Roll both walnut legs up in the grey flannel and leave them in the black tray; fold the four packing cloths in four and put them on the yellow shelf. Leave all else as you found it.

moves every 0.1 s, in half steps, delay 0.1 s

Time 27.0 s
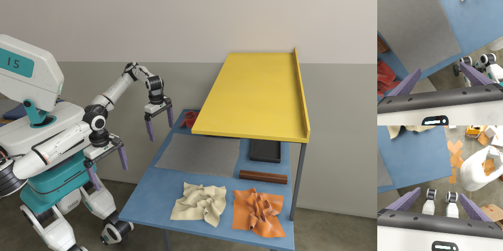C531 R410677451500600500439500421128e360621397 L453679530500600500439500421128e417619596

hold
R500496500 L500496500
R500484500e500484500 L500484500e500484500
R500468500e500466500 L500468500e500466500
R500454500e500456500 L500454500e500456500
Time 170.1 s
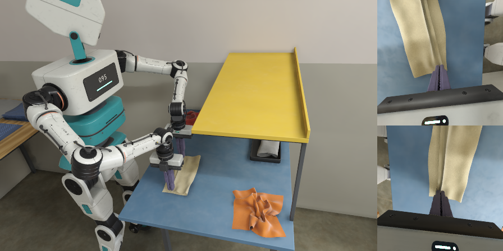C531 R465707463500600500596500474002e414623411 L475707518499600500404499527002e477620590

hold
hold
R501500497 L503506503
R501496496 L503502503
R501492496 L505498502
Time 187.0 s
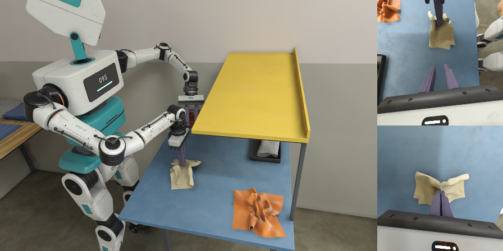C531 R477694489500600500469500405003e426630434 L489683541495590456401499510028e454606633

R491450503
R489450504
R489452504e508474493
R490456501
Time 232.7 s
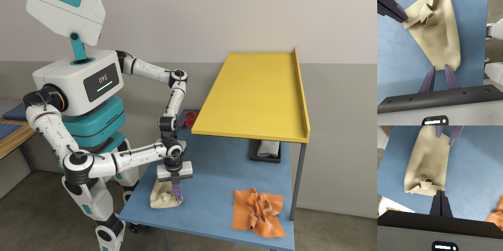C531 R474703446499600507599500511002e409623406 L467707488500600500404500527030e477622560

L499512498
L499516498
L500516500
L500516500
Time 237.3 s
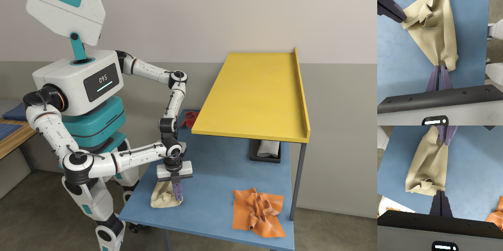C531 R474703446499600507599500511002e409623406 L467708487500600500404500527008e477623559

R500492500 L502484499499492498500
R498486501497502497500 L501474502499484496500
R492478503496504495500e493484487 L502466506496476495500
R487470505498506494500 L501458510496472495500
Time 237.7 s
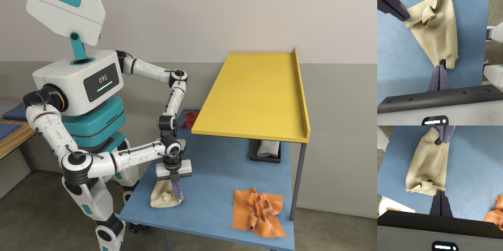C531 R474701446501600506599498510002e409623405 L467705488502600500402502521002e477621560

R485462505498506494500 L500454513496474495500
R485458505497508492500 L503452514498478494500
R484456510499508492500 L503450516497484492500
R484454514500510489500 L503448520496496489500
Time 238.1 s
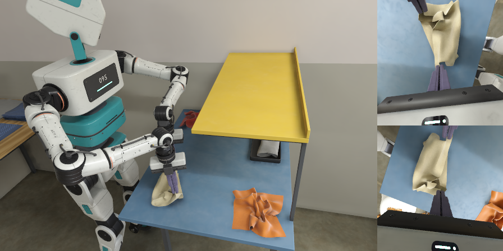C531 R471694447506600504600494506002e405619401 L468696490506600497400506503002e479618565

R483448519501512485500 L504444524497508486500
R483442523501514485500 L505442528498514484500e510460528
R481438526501514485500 L506440530498516484500e509458531
R482438527503514484500 L507438532498516484500e507458532
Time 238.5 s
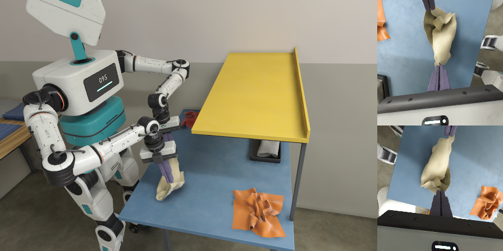C531 R468684450516599503599484498002e401615397 L469684494515599494401515502002e481611570

R485436529502514482500 L507438532497514484500e503462533
R484438527501514485500 L506440530497512486500e501464534
R486440528500512487500 L505440528498512488500
R488442525501508491500 L503442527497510491500
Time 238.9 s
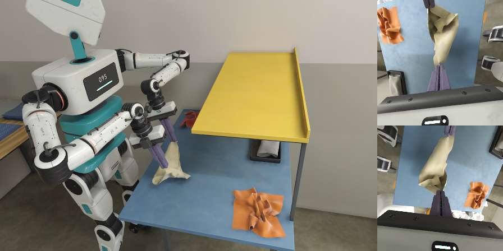C531 R463668457531595502594470486002e399611395 L470669502527595489405529513002e482602578

R489442523502506493500 L503442527497510492500
R489442523502506493500 L504442524497508492500
R491444524502506493500 L503444522497508492500
R493448522500506494500 L503448522498508494500
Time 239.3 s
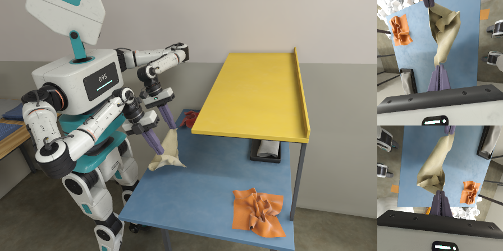C531 R461657462536593501592465481002e402607396 L471658507532593484408535519002e481595586

R496454518500506494500 L503454520498506494500
R496466514501504496500 L501466515499504496500
R499476509 L501478508499504498500
R499488504499502498500 L501488504
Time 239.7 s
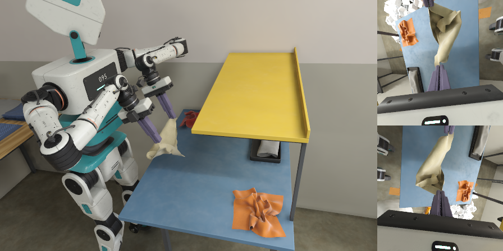C531 R460646466541591499589460477002e406602399 L471647511536591481411540523002e480591592

hold
hold
hold
R500496500 L500496500
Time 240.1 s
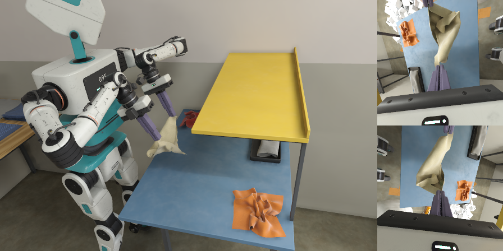C531 R460643467542591499588459476002e407601399 L471645512536591480412540524002e480590593

hold
hold
hold
hold
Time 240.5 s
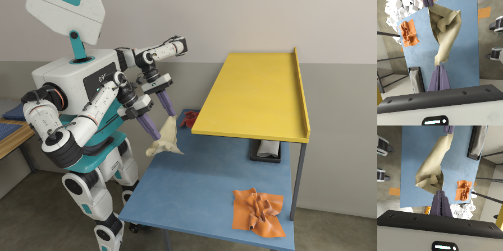C531 R459643467542591499588459476002e407601399 L471644512536591480412540524002e480590593

hold
hold
hold
hold
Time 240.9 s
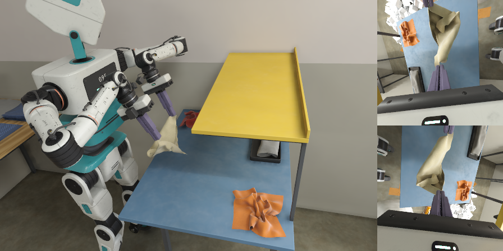C531 R460643467542591499588459476002e407601399 L471644512536591480412540524002e480590593

hold
hold
hold
R500500500500500500538
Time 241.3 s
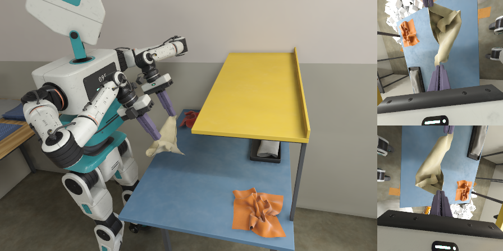C531 R460643467542591499588459476002e407601399 L471644512536591480412540524002e480590593

hold
hold
hold
hold
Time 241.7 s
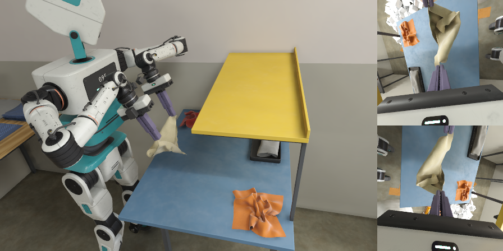C531 R460643467542591499588459476012e407601399 L471644512536591480412540524002e480590593

hold
hold
hold
hold
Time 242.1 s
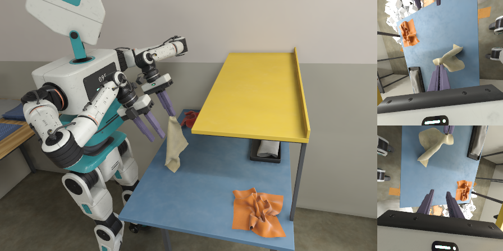C531 R460643467542591499588459476040e407601399 L471644512536591480412540524002e480590593

hold
R500504500
hold
hold
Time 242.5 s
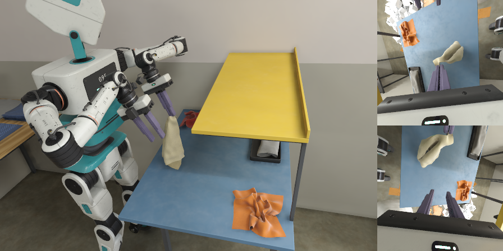C531 R460643467542591499588459476040e407601399 L471644512536591480412540524002e480590593

hold
R497502492504498501500 L503494497497500499500
R494502483511496500500 L507486495497502497500
R491504475518494502500 L508480493496502495500
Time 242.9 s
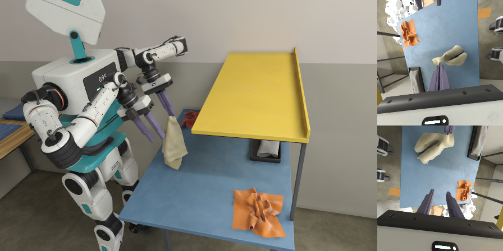C531 R460643467542591499588459476040e406602398 L471644512536591480412540524002e480590593

R490506472521494505500 L509476490494502496500
R491508469523492507500 L511472490494502494500
R491510469525492504500 L514472491493502492500
R493510473525492504500 L512472492493504492500
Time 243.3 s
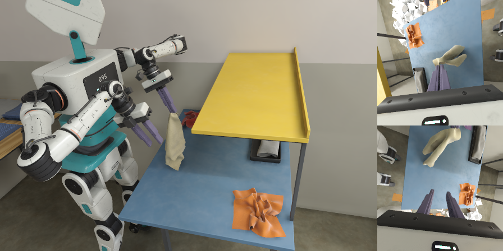C531 R457645461538591516591466475040e391605390 L474638510539589475414545524002e479588594

R495510479525492506500 L510474492494504494500
R498510484527496505500 L508476493494502494500
R500512487527502503500 L508478493494502496500
R499514490527504503500 L507478495494502496500
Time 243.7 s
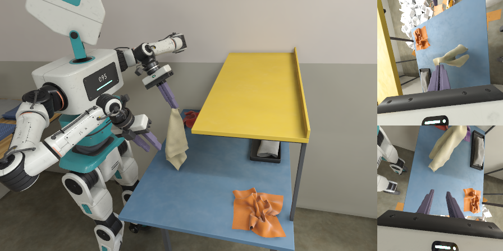C531 R456647456534587535593475473040e377608386 L476633509543585470417550523002e478586596

R499514492527506505500 L509478495496502495500
R501516491527506505500 L509480495496502495500
R504518492525506504500 L507482495496502495500
R504520494525506504500 L505482496494502496500
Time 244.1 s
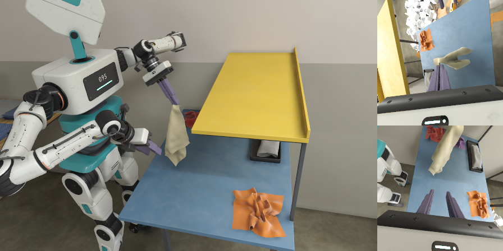C531 R456650454532580551593485466040e369611385 L478628507545582466419554523002e478585597

R505520496527506505500 L505482496494502496500
R505520496525506504500 L505484496496502495500
R506518498520506503500 L503488497497502497500
R504514499516504503500 L502490499497502497500
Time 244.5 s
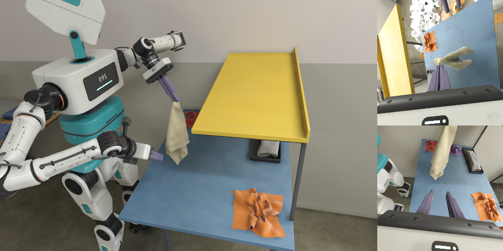C531 R457655452532569564591495459040e364614386 L479624506548580463421557522002e477585599

R503510501511502502500 L502494499
hold
hold
R500500500500502500500
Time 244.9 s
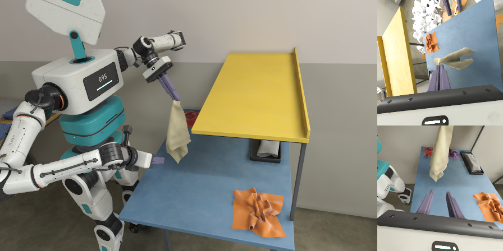C531 R458657452533564569591500458040e363616386 L479623506548578461422559522002e477584599

L501500502
hold
hold
hold
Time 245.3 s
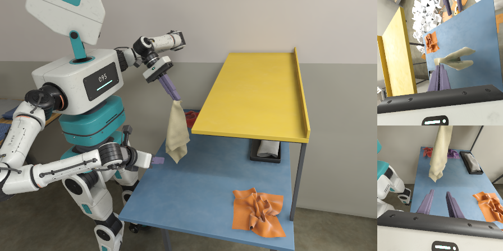C531 R458657452533564569590500457040e363616386 L479623506548578461422559522002e477584600

hold
hold
hold
hold
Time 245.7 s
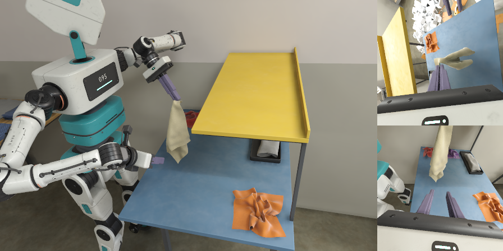C531 R458657452533564569590500457040e363616386 L479623506548578461422559522002e477585600

hold
hold
hold
hold
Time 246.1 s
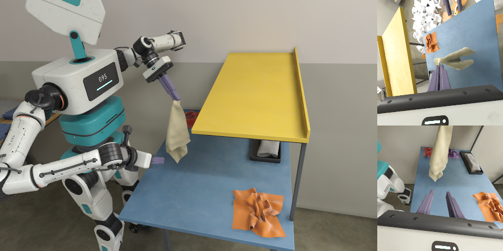C531 R458657452533564569590500457040e363616386 L479623506548578461422559522002e477585600

hold
hold
hold
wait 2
R499500498498502501500 L503500484
